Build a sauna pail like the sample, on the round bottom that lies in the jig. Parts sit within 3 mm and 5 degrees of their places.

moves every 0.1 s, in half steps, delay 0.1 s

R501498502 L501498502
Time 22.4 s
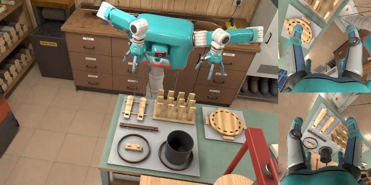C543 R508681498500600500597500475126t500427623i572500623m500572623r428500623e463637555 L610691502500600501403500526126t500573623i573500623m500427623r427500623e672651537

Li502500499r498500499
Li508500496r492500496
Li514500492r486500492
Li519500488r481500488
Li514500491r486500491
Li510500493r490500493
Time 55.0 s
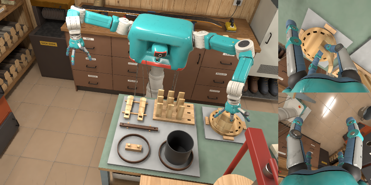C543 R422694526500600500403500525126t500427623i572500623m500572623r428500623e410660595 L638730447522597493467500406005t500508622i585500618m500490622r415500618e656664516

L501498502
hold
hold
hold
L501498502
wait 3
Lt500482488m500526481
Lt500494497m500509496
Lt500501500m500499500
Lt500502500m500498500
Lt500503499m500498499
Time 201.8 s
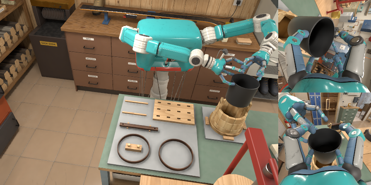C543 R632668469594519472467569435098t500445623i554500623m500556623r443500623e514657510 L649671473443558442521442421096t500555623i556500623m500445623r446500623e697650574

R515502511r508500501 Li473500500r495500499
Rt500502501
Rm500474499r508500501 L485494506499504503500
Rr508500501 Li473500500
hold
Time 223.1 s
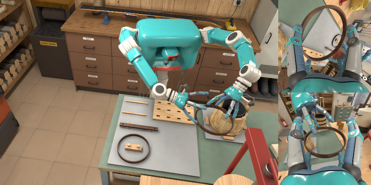C543 R585693431594515471469570435126t500427623i573500623m500573623r427500623e497661504 L610697431454582466494459409126t500573623i574500623m500427623r427500623e643654521

Lm500502501
hold
hold
Li483500504
R507496506r503500501
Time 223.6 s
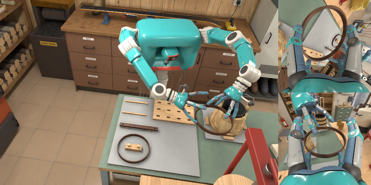C543 R584693431595515471469569435126t500427624i573500623m500572623r427500623e496661504 L609697432455582466494460409126t500573623i573500623m500427623r427500623e643654522

L491494505
hold
R511498507 L493496503500502504500 B500500500
R518498514 L502496512498500505500i485500505
R530494529500494496500 L515492528495498508500
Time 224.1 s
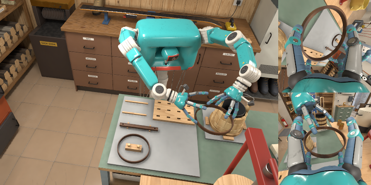C543 R585693432595515471469570435126t500427624i573500623m500573623r427500623e496661505 L610698432454582466495459409126t500573623i572500623m500427623r427500623e643654523

R544492537500492496500m500488504 L531490542490498514500
R555498543501490497500 L545492551486496520500
R563496553499486498500 L556488569478492527500
R570494561499484498500 L564484583474488533500
R576494565501482497500 L570484589470488535500i484500505
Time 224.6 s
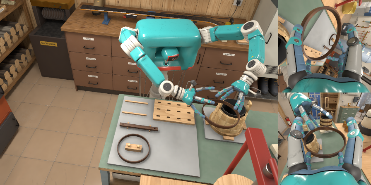C543 R596692442596515478474569433126t500427624i573500623m500573623r427500623e500659505 L623696445445569453508448415126t500573623i573500623m500427623r427500623e666646537

R577494563500482496500 L572488588467486536500
R579496562500480496500 L571492591465486537500
R577496563501480497500 L568492590466488534500
R572496560501484497500 L564492583470490528500i483500505
R566496554502486495500 L554494574474492523500
